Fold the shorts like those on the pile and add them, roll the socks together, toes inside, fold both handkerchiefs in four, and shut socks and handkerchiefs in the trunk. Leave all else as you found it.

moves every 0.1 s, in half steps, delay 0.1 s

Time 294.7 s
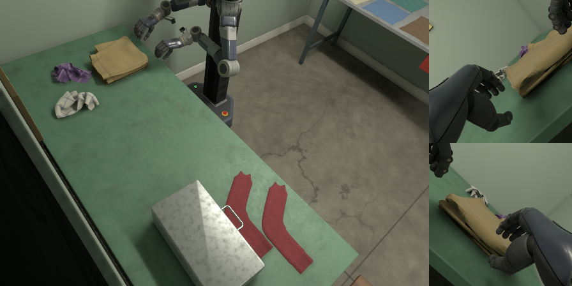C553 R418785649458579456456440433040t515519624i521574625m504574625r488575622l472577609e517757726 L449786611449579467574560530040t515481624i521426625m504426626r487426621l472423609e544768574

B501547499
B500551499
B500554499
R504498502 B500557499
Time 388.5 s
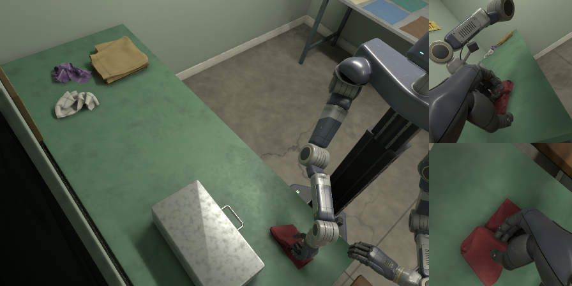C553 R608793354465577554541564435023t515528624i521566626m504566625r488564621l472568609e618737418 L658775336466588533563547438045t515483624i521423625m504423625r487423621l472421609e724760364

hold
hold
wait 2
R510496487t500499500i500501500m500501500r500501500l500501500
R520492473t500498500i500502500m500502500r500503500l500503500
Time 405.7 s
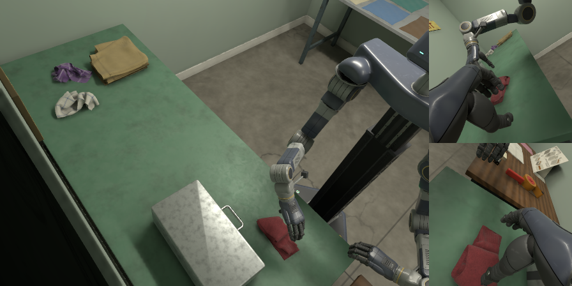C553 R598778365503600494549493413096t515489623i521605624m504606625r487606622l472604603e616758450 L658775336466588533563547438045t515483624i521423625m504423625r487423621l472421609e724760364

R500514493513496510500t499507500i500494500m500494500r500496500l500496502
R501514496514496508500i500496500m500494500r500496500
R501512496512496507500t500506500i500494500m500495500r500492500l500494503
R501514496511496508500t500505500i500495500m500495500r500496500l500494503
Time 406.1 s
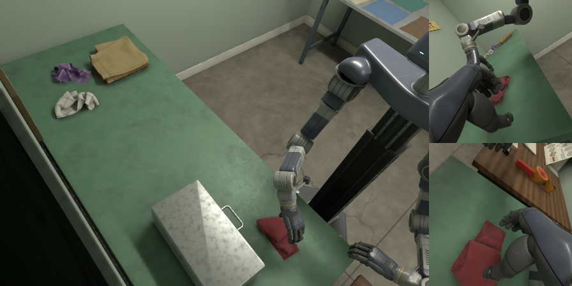C553 R598781363497600504552505415084t515498624i521595625m504598625r488600622l472599605e614756446 L658775336466588533563547438045t515483624i521423625m504423625r487423621l472421609e724760364

R500514497511496508500t500507500i500494500m500495500r500493500l501493503
R500514497513494510500t500506500i500495500m500495500l501496501
R501512496513494510500t500506500i500494500m500491500r500492500l500496501
R501512496511496508500t500506500i500494500m500495500r500496500l500495501
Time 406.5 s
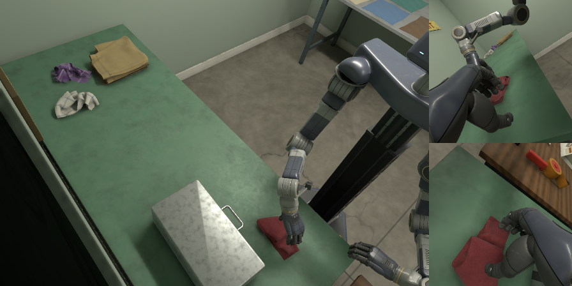C553 R597785363490599514555517418070t515505624i521588625m504592625r488592622l473591609e612754442 L658775336466588533563547438045t515483624i521423625m504423625r487423621l472421609e724760364

R501514498511496508500t500506500i500494500m500492500r500493500l499497500
R500514500511496508500t500505500i500495500l499500499
R501514498511496508500t500504500i500495500m500492500r500492500l499498498
R501514498511496508500t500504500i500495500r500495500l499497498
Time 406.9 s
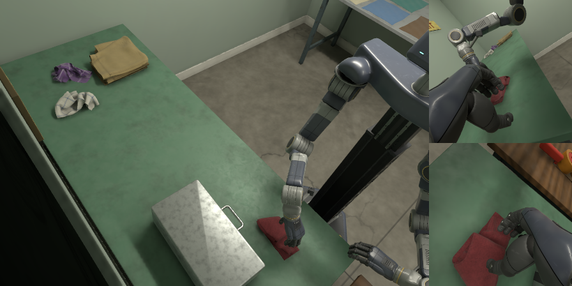C553 R597788362483596522556528422055t515512624i521581625m504583625r488584622l473582611e611751439 L658775336466588533563547438045t515483624i521423625m504423625r487423621l472421609e724760364

R502514501511496508500t500504500i500495500m499495500r500495500l500496498
R502514501508496506500t500504500m499496500r500495500
R500514503t500504500i500498500m500497500l500498500
R500512503500500500500i500498500m500499500
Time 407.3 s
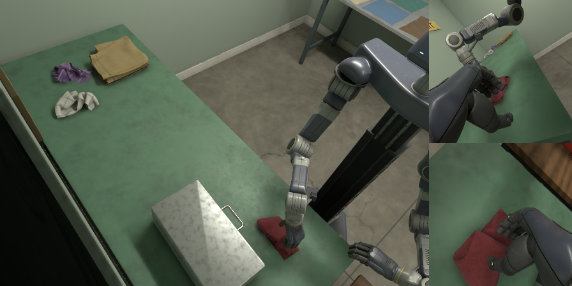C553 R597791361477593530556537426044t515516624i521575625m504576625r488578622l473579609e611749436 L658775336466588533563547438045t515483624i521423625m504423625r487423621l472421609e724760364

R499514504t500507500i500496500m500498500
R499514504t500501500i500499500m500499500
R499512504i500501500
R499512504m500501500
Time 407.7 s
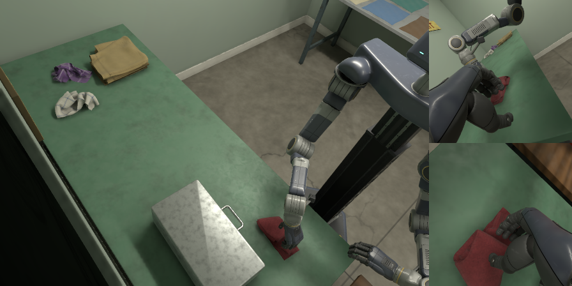C553 R597794362477593530556538426036t515522624i521572625m504574625r488575622l472577609e611750436 L658775336466588533563547438045t515483624i521423625m504423625r487423621l472421609e724760364

R499512504
hold
R500502503
hold
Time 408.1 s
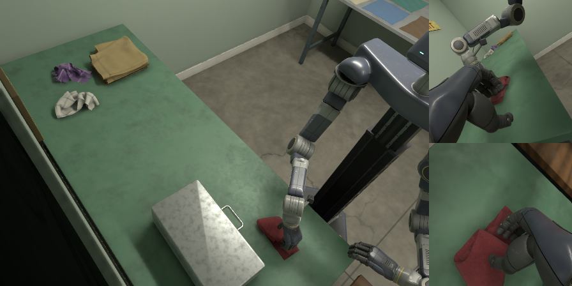C553 R597797362477593530556537426040t515520624i521574625m504575625r488575622l472577609e612750437 L658775336466588533563547438045t515483624i521423625m504423625r487423621l472421609e724760364

hold
R501498506r500497500l500497500
Rt500504500i500498500m500499500r500494500l500494500
R498500506t500503500i500497500m500497500r500496500l500497500
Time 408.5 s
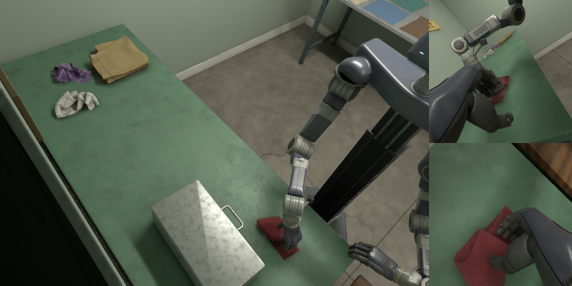C553 R597797362477593530556537426040t515520624i521574625m504575625r488574622l472575609e612750437 L658775336466588533563547438045t515483624i521423625m504423625r487423621l472421609e724760364

R498502506i500499500m500499500r500497500l500497500
Rt500506499i500497500m500498500r500497500l500497500
R499500504t500503500i500496500m500495500r500496500l500496500
R499500504t500503500i500496500
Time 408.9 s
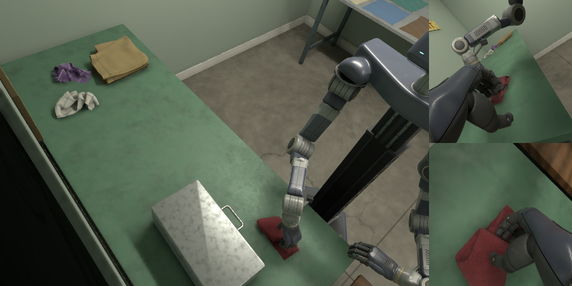C553 R596797363477593530556537426031t515525624i521571625m504572625r488569622l472571609e612751438 L658775336466588533563547438045t515483624i521423625m504423625r487423621l472421609e724760364

R498502506t500502501i500496500m500496500r500496500l500496500
Ri500496500m500496500
R499500504t500503500i500496500m500496500r500496500l500496500
R499500504t500505500i500495500m500496500
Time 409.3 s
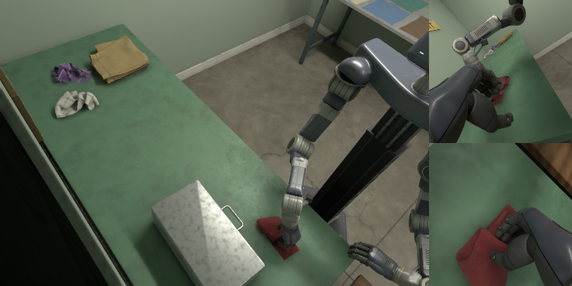C553 R596798363477593530556537426023t515527625i521566625m504566625r488564622l472566609e612751438 L658775336466588533563547438045t515483624i521423625m504423625r487423621l472421609e724760364

R498500506t500503499i500499500m501500500r500497500l500496500
R498500506t500508498i500496499m500499500r500497500
R499500504t501513496i500494498m500497499r500497500l500496500
Rt501513497i500493498m500496499
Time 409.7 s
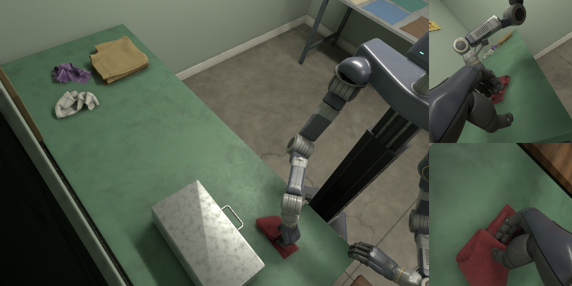C553 R595798364477593530556537426014t515534623i521562625m504564625r488560622l472562609e612751438 L658775336466588533563547438045t515483624i521423625m504423625r487423621l472421609e724760364

R500500503t501508498
Rt500505498m500498499r500498500
Ri500496499l501499500
Rt501505499m500498500r500498500
hold
Rm500498500l500499500
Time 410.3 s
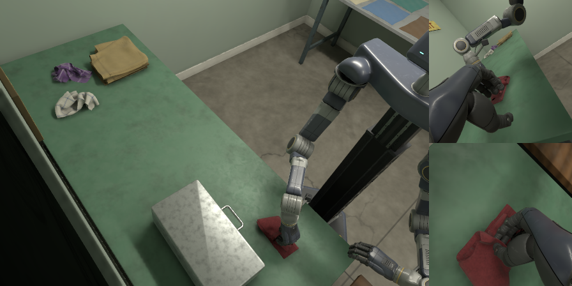C553 R595798364477593530556537426003t516541622i521558624m504560624r488557622l473559609e612751439 L658775336466588533563547438045t515483624i521423625m504423625r487423621l472421609e724760364

Rt500506498i499495499m500498500r500498500l500498500
Rm500497500
Ri500494499
Rt501507498i500494498m500497499r500498499l500499500
R500496503498500499500i500493498l500499500
R496484505494502495500l500498500
R495472506487504490500t501508497m500497499r500499500
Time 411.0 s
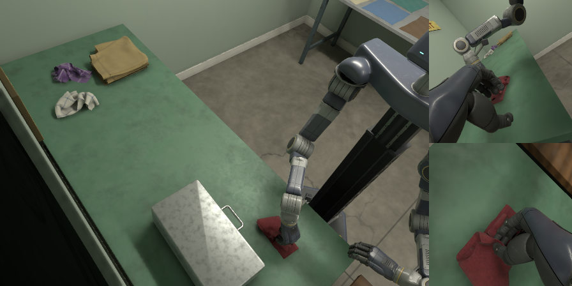C553 R595798364478593529556536426001t516542622i521558625m504558625r488554621l473556609e612751439 L658775336466588533563547438045t515483624i521423625m504423625r487423621l472421609e724760364

R494468511484504488500
R493470512484506488500r500499500e495508524
R492472514484508488500
R492474517483510490500
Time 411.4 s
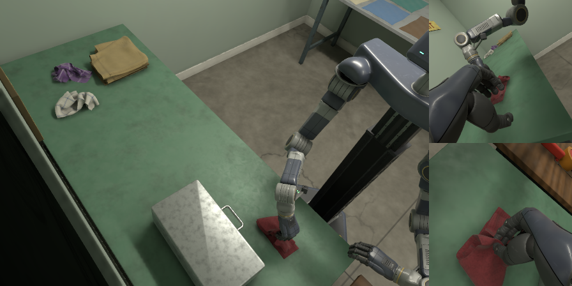C553 R594791365487597518556522420001t516542622i521558625m504557625r488554621l473555609e611753443 L658775336466588533563547438045t515483624i521423625m504423625r487423621l472421609e724760364

R490476523483512490500
R488476526483512490500
R486478529483512490500
R487482528484510491500
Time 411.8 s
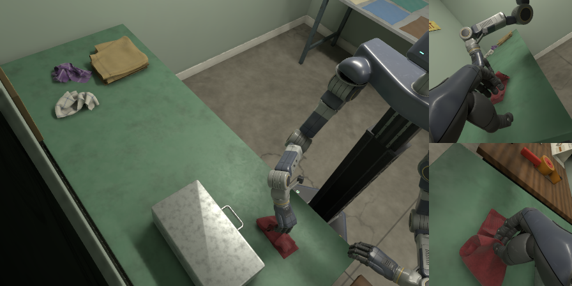C553 R592786369496600506550507414001t516542622i521558625m504557625r488553621l473555609e613757450 L658775336466588533563547438045t515483624i521423625m504423625r487423621l472421609e724760364

R491490518490506493500
R497496508
hold
hold
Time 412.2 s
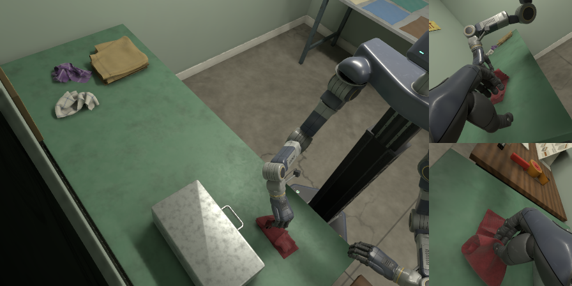C553 R591784372500600500546500411001t516542622i521558625m504557625r488553621l473555609e615759453 L658775336466588533563547438045t515483624i521423625m504423625r487423621l472421609e724760364

hold
R494500518491510498500
R488500533482520494500
R486502542479524492500
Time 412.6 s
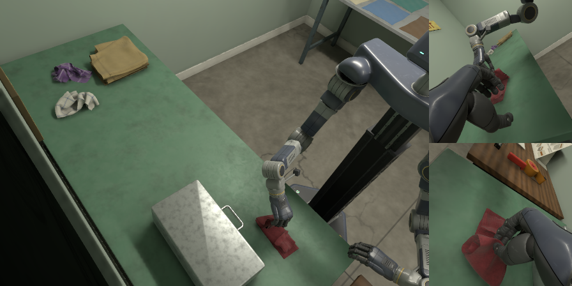C553 R590785374501600496542495409001t516542622i521558625m504557625r488553621l473555609e617760455 L658775336466588533563547438045t515483624i521423625m504423625r487423621l472421609e724760364

R484504541479524492500
R487506538478524493500
R488510536479522494500
R488516536481522496500
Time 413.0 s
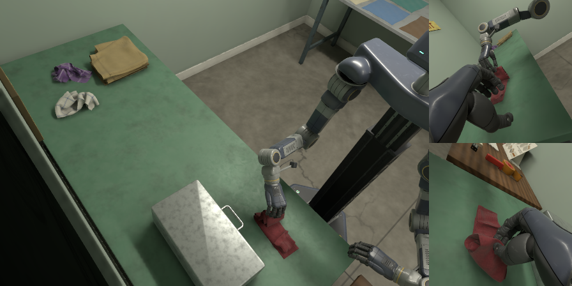C553 R587786381505598478524478406001t515542622i521558625m504557625r488553621l473555609e627764464 L658775336466588533563547438045t515483624i521423625m504423625r487423621l472421609e724760364

R489522534482522497500
R492526534482522497500
R493528532484522498500
R493528532484522501500
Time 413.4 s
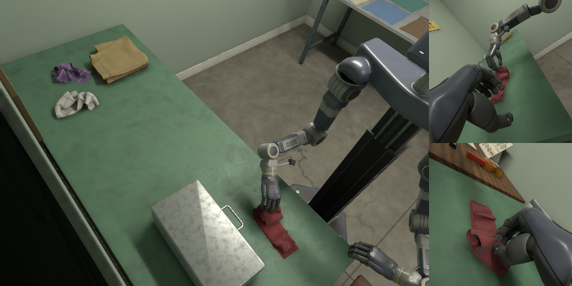C553 R584791388503593465507464407001t515542622i521558625m504557625r488553621l473555609e639766471 L658775336466588533563547438045t515483624i521423625m504423625r487423621l472421609e724760364

R493528530486522502500
R495530526487520500500
R496528525488518499500
R497518518493512500500
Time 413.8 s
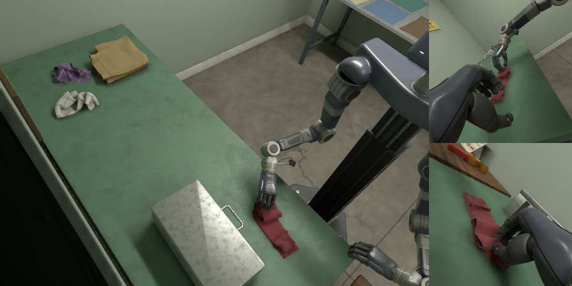C553 R583797394496589455493455411000t515542622i521558625m504557625r488553621l473555609e650766475 L658775336466588533563547438045t515483624i521423625m504423625r487423621l472421609e724760364

hold
hold
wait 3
R503498500
hold
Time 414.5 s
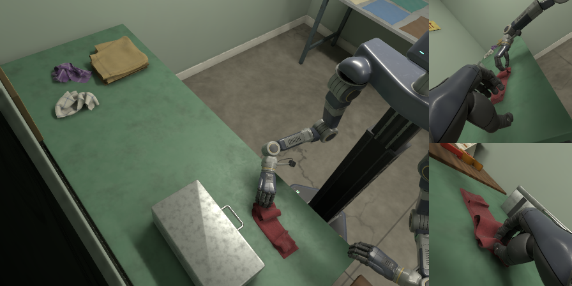C553 R582798395494588454490453412000t515542622i521558625m504557625r488553621l473555609e653766476 L658775336466588533563547438045t515483624i521423625m504423625r487423621l472421609e724760364

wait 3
Rt501506498i500494498m500499499r500501500l500501500
Rt500497500i500500499m500503500r500506501l499507500
Rt500488502i500507500m500508501r500508500l500509500
Rt500485502i500509501m500509501r500512500l500512500
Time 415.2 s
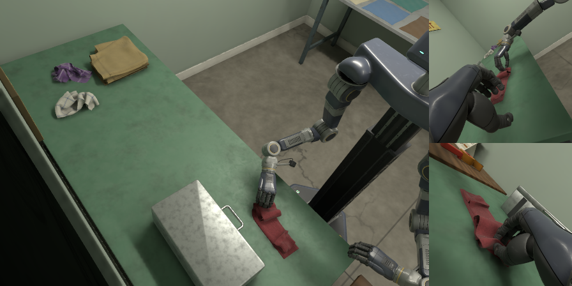C553 R583798395494588454490453412004t515540622i521558625m504559625r488557622l472559609e653766476 L658775336466588533563547438045t515483624i521423625m504423625r487423621l472421609e724760364

Rt500487502i500508501r500508500
Rt500494501r500506500l500506500
Rt500498500l500502500
hold
hold
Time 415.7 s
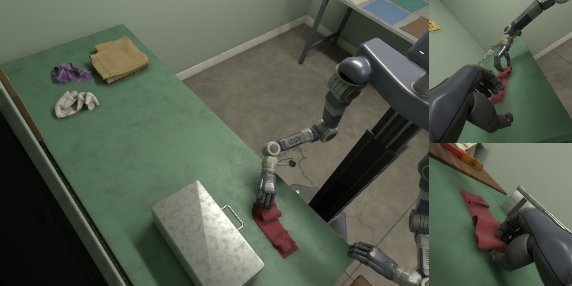C553 R583798395494588454490453412026t515526624i521567626m504567626r488568622l472570609e653766476 L658775336466588533563547438045t515483624i521423625m504423625r487423621l472421609e724760364

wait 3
R502490514t500498500i500502500m500502500r500502500l500502500
R503480522t500497500i500503500m500503500r500503500l500503500
R502470514510498500500
R500464500521494498500t500497500i500503500m500503500r500503500l500503500
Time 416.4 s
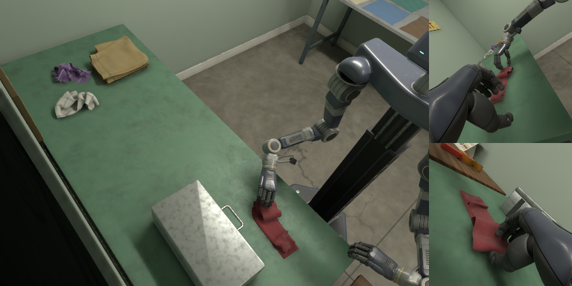C553 R583796397495589454490454412030t515524624i521569626m504569626r488570622l472572609e654765477 L658775336466588533563547438045t515483624i521423625m504423625r487423621l472421609e724760364

R498458489528492496500
R498458483530492497500t500498500i500502500m500502500r500502500l500502500
R499466482531492498500
R499474482530492500500t500498500i500501500m500501500r500501500l500502500
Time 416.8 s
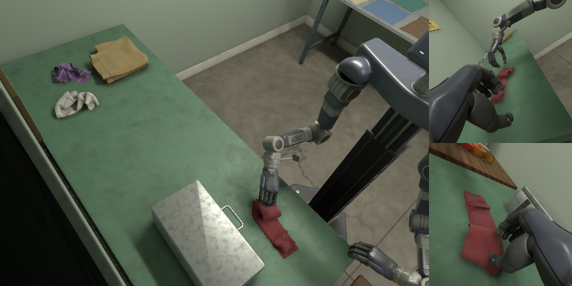C553 R583787395498596474495474404035t515522624i521572626m504572626r487573622l472574609e645766474 L658775336466588533563547438045t515483624i521423625m504423625r487423621l472421609e724760364

R500482480528492499500t500499500r500501500
R500488477528492499500t500499500i500501500m500501500r500501500
R498490473527492500500t500499500m500501500r500501500
R498492469529490502500i500501500m500502500r500501500l500501500
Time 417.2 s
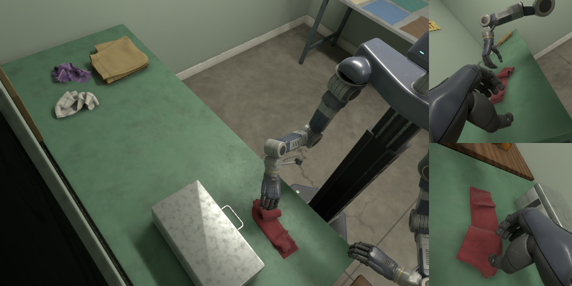C553 R582784391500600496501496400037t515521624i521573626m504573626r487574622l472576609e632765467 L658775336466588533563547438045t515483624i521423625m504423625r487423621l472421609e724760364

R498494466529490502500t500499500
R497496468527492500500
R499498482
R501498496504498501500
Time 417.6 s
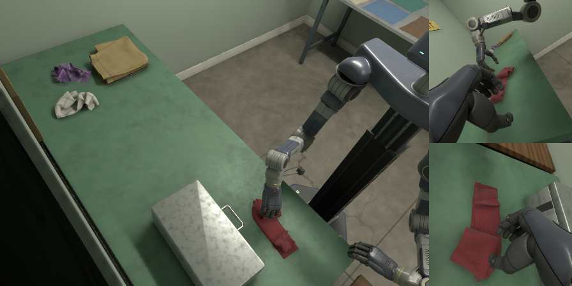C553 R581783384499599517507517402040t515520624i521574626m504575626r487574622l472577609e620761457 L658775336466588533563547438045t515483624i521423625m504423625r487423621l472421609e724760364

hold
hold
hold
hold
hold
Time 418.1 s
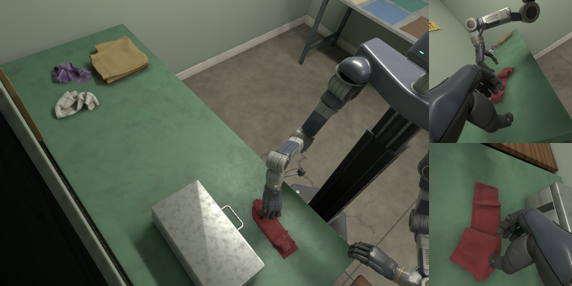C553 R581783384498598517507517402040t515520624i521574626m504575626r487574622l472577609e619761456 L658775336466588533563547438045t515483624i521423625m504423625r487423621l472421609e724760364

R500500503
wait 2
R508508499504494501500
R516516492512488501500
R519520492513488502500
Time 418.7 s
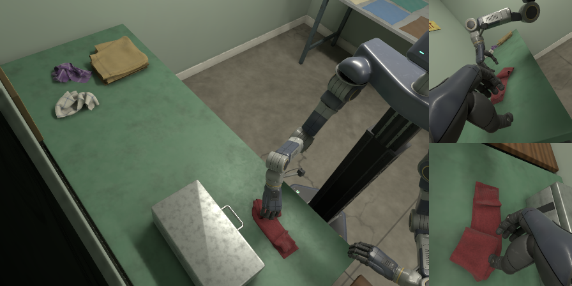C553 R582784384498598519509519402040t515520624i521574626m504575626r487574622l472577609e619761456 L658775336466588533563547438045t515483624i521423625m504423625r487423621l472421609e724760364

R519520492513488502500
R516518495515486504500
R512518497515486504500
R510518497513488502500
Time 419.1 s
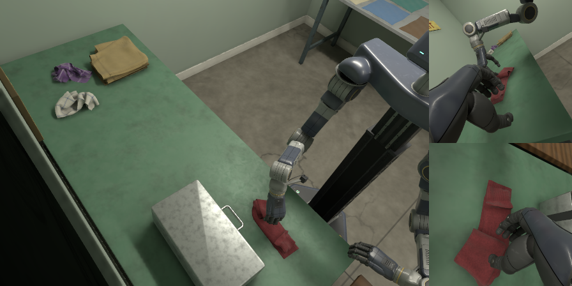C553 R585788382494596529518530406040t515520624i521574626m504575626r487574622l472577609e617759453 L658775336466588533563547438045t515483624i521423625m504423625r487423621l472421609e724760364

R506518499510490500500
R504518501506494499500
R503518502
R502518504
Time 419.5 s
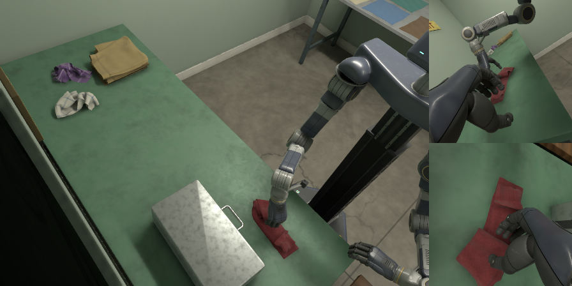C553 R587793382491593536525537410040t515520624i521574626m504575626r487574622l472577609e615758451 L658775336466588533563547438045t515483624i521423625m504423625r487423621l472421609e724760364

R501516506
R498516506
R498516506
hold
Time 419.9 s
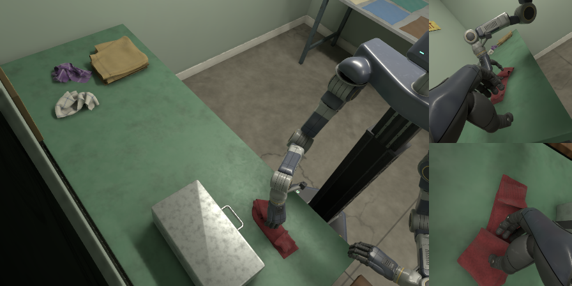C553 R587796382491593536525537411040t515520624i521574626m504575626r487574622l472577609e616759452 L658775336466588533563547438045t515483624i521423625m504423625r487423621l472421609e724760364

R500502503
hold
hold
R500498503500498503500t500501500i500499500m500499500r500497500l501496500
Rt501505499i500496499m500498499r500493500l501493500
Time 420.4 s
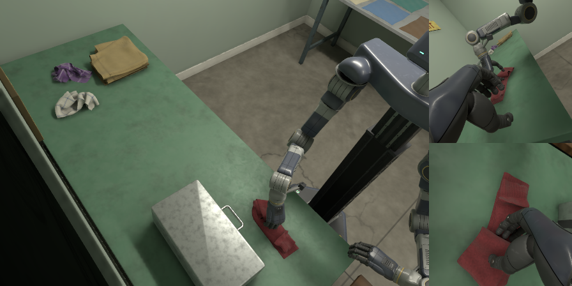C553 R587798383491593536525537410040t515520624i521574626m504575626r487574622l472577609e617759452 L658775336466588533563547438045t515483624i521423625m504423625r487423621l472421609e724760364

R501500506t500503500i500496500m500496500r500497500l500497500
R501502506t500503500i500498500m500499500r500496500l500497500
R501502506t500507499i500496499m500498499r500497500l500497500
Rt501513497i499493498m500496498r500496500l500496500
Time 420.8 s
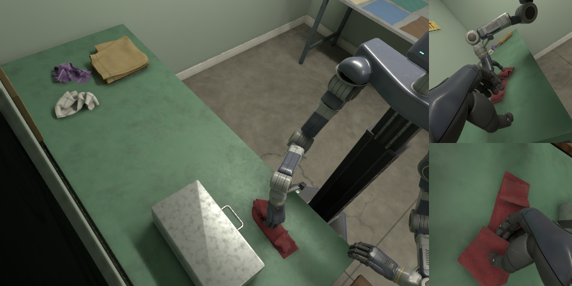C553 R586798383489593536525538411033t515523624i521570625m504572625r487570622l472572609e617759452 L658775336466588533563547438045t515483624i521423625m504423625r487423621l472421609e724760364

R499500504t501513497m500495499
R498500506i500495499r500498500l500498500
R500502507t500505499i500497500m500497500r500498500l500498500
Ri500497500r500497500l500497500
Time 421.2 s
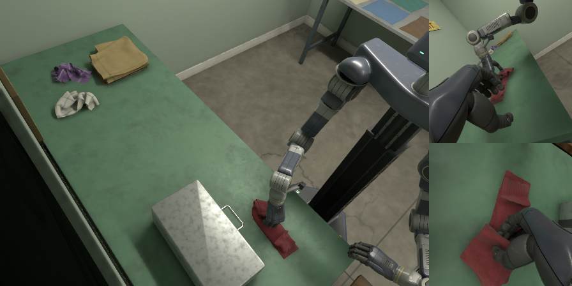C553 R586798384489593536525538411014t516536621i521564624m504567624r487566622l472568609e617759453 L658775336466588533563547438045t515483624i521423625m504423625r487423621l472421609e724760364

R499500504t500503500i500497500m500497500r500497500l500497500
R499500504i500497500r500497500l500497500
R499500504t500503500i500497500m500497500
R499500504t500503499i500496499m500497500r500497500l500497500
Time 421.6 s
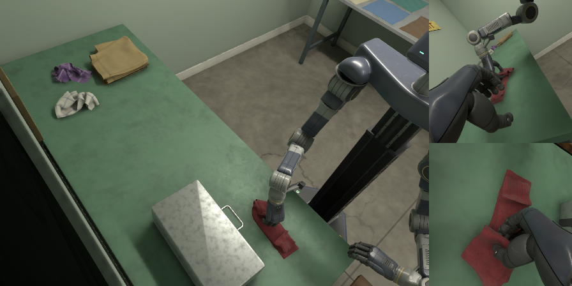C553 R586799384489593536525538411008t516539621i521560624m504564624r487562622l472564609e618760453 L658775336466588533563547438045t515483624i521423625m504423625r487423621l472421609e724760364

R499500504t500504499
Ri500496499m500498500r500497500l500498500
Rm500498500
Rt500504499l500498500
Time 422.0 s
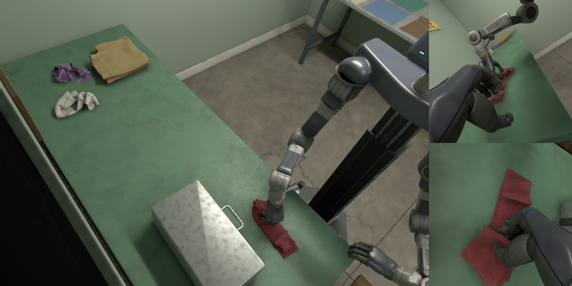C553 R586799385489593536525538411005t516540621i521559624m504561624r487559622l472561609e618760453 L658775336466588533563547438045t515483624i521423625m504423625r487423621l472421609e724760364

Ri500496499m500498500r500499500
Rt500505499r500499500
Ri500495499r500498500
Rm500498500l500499500
Rt500506498i499494498r500498500l500498500
Rm500498499
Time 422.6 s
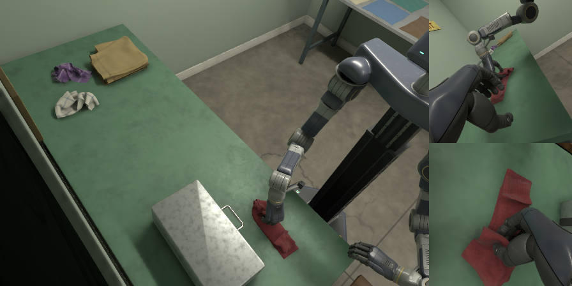C553 R586799385489593536525538411003t516541622i521559624m504559625r487557622l472559609e618760453 L658775336466588533563547438045t515483624i521423625m504423625r487423621l472421609e724760364

Rm500498499
R500486507492502497500
R499468512482506494500i500494499
R498460516476508495500
R497462520475510494500r500499500
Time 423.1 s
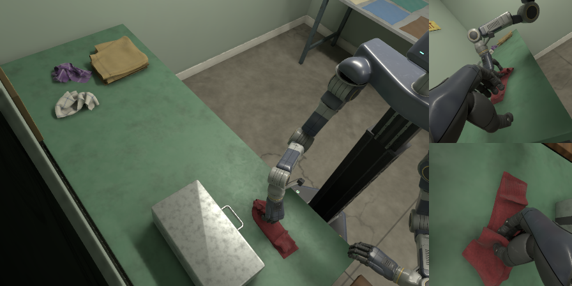C553 R586796385492595530524531408003t516541622i520559625m504558624r487556622l472557609e619761455 L658775336466588533563547438045t515483624i521423625m504423625r487423621l472421609e724760364

R498464526475512494500t501507498i500493498m500498500l501499500
R496466532474514495500
R496474535474516495500r500499500
R498482539475516496500t501508498m500497499r500498500l500499500
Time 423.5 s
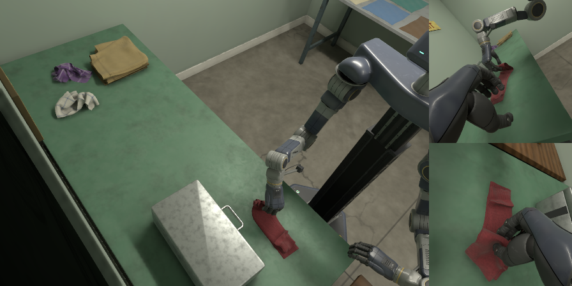C553 R585788390498599511516512402002t516541622i521558625m504558625r487555622l473557609e625764462 L658775336466588533563547438045t515483624i521423625m504423625r487423621l472421609e724760364

R499492542475516496500
R499500544474518498500i499492497l500499500
R501504546476518499500t501509497m501497499l500499500
R502506544477518500500
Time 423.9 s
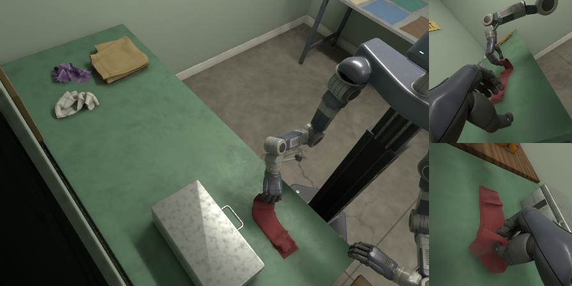C553 R585786397500600492503492400002t516541623i521558625m504558625r487553622l473556609e637766470 L658775336466588533563547438045t515483624i521423625m504423625r487423621l472421609e724760364

R503510542477518500500r500499499l500499500
R504514541479516502500
R505520536479514502500
R506526535478514503500
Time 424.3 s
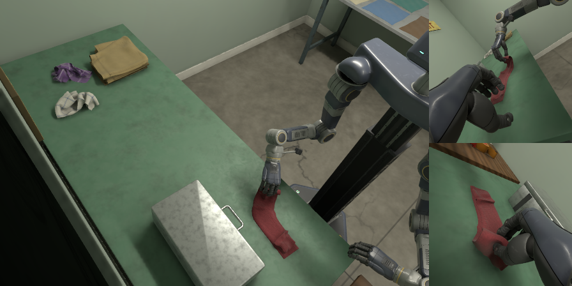C553 R585788406498597475490475404002t515541623i520558625m504557625r487553621l472554609e652766476 L658775336466588533563547438045t515483624i521423625m504423625r487423621l472421609e724760364

R506528532482514504500
R507530530486514502500
R507532528488514503500
R508532523489514502500
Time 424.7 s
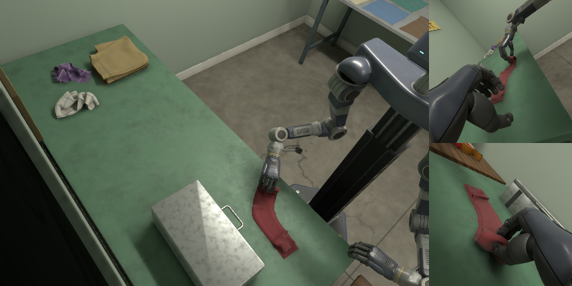C553 R586794412492592462481461410002t515541623i520558625m504557625r487553621l472554609e664763479 L658775336466588533563547438045t515483624i521423625m504423625r487423621l472421609e724760364

R505522516494510501500
hold
hold
R500500500
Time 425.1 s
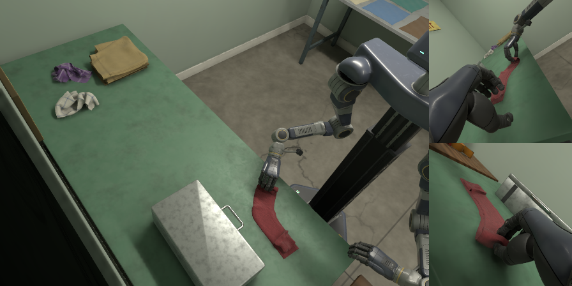C553 R587798415488590458475457413002t515541623i520558625m504557625r487553621l472554609e670761479 L658775336466588533563547438045t515483624i521423625m504423625r487423621l472421609e724760364

hold
hold
hold
R501496498512498497500
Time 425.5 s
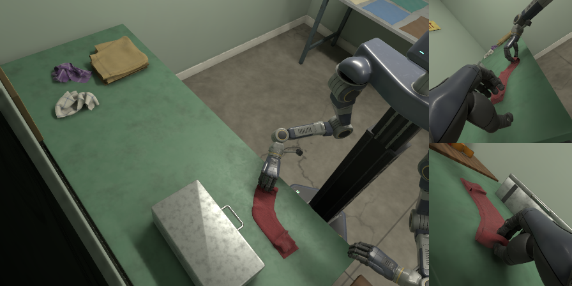C553 R587798415488590458475457413002t515541623i520558625m504557625r487553621l472554609e670761479 L658775336466588533563547438045t515483624i521423625m504423625r487423621l472421609e724760364

R499492494526498492500
R498490493532498491500
R498490493533498492500
R498492493533498492500
